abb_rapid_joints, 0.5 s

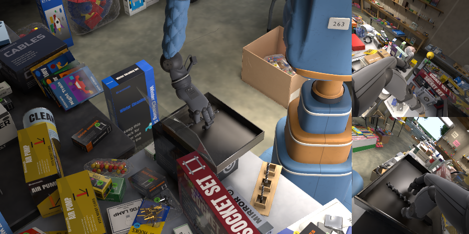R joints -40 127 -27 100 -134 -34 -144, 352 -496 222, 0 1 -100, 70 71 1, 49, tips 17 15 124, 27 81 125, 6 81 124, -13 40 66. L joints 53 13 -12 98 55 -87 62, 580 79 521, -6 -86 -50, -99 -2 16, 96, tips 17 13 122, 29 -106 124, 6 -107 125, -18 -107 121. Torso joints 466. Camera 1415 -426 1311, -70 -10 -71, -8 100 -6
T_ROB_R: MoveAbsJ [-40.5,126.6,-27.4,99.8,-133.6,-34.3,-144.3], vmax, fine, tool0;
T_ROB_R: g_MoveTo 49.5;
T_ROB_R: Set_thumb [17.2,15.3,123.5];
T_ROB_R: Set_index [26.7,81.5,124.6];
T_ROB_R: Set_middle [5.6,81.1,124.5];
T_ROB_R: Set_ring [-13.1,40.2,65.8];
T_ROB_L: MoveAbsJ [53.5,12.9,-12.0,97.7,54.6,-87.4,62.4], vmax, fine, tool0;
T_ROB_L: g_MoveTo 96.0;
T_ROB_L: Set_thumb [16.8,12.6,122.0];
T_ROB_L: Set_index [29.1,-105.9,123.5];
T_ROB_L: Set_middle [5.6,-106.9,124.6];
T_ROB_L: Set_ring [-18.0,-107.0,121.0];
Set_torso [466.0];

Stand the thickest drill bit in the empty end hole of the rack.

T_ROB_R: MoveAbsJ [-40.2,126.3,-28.1,99.5,-133.9,-34.8,-144.4], vmax, fine, tool0;
T_ROB_R: g_MoveTo 36.9;
T_ROB_R: Set_thumb [17.0,20.1,123.3];
T_ROB_R: Set_index [26.5,74.1,124.7];
T_ROB_R: Set_middle [5.6,74.2,124.5];
T_ROB_R: Set_ring [-13.1,40.2,66.8];
